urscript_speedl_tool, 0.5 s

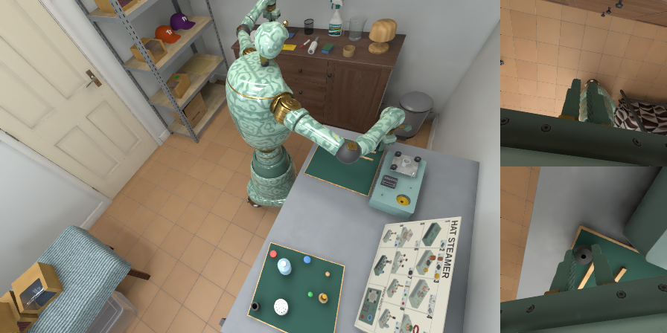R 466 1034 744, 0 100 1, 11 1 -99, 24. L 0 839 1731, -1 100 0, 85 1 -53, 11. Base. Camera 1072, -16 81 56, 98 19 0

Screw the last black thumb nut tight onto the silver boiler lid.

speedl(in_tool([0.012, 0.065, -0.158, 0.00, 0.00, -0.27]), a=5) # right
rq_move(213) # right
speedl(in_tool([0.000, 0.000, 0.000, 0.00, 0.00, 0.00]), a=5) # left
rq_move(230) # left
set_base([0.000, 0.000, 0.000])
